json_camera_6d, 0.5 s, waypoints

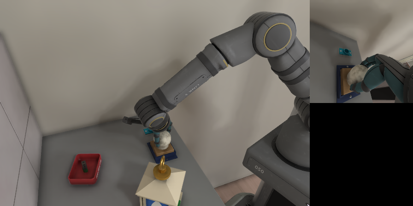R 22 116 736, 0 82 58, 43 -52 74, 49, tips 11 8 105, 18 69 105, 3 70 105. Base. Camera 580, -1 -82 -58
{"arm": {"position": [0.022, 0.116, 0.736], "rotation": [-0.903, -0.251, 0.349, 0.430, -0.521, 0.737], "gripper": 0.049, "thumb": [0.011, 0.008, 0.105], "index": [0.018, 0.069, 0.105], "middle": [0.003, 0.070, 0.105]}, "base": [0.000, 0.000, 0.000]}

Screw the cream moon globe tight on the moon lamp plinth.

{"arm": {"position": [0.023, 0.116, 0.735], "rotation": [-0.692, -0.412, 0.592, 0.722, -0.404, 0.562], "gripper": 0.035, "thumb": [0.012, 0.029, 0.102], "index": [0.017, 0.057, 0.104], "middle": [0.003, 0.061, 0.103]}, "base": [0.000, 0.000, 0.001]}
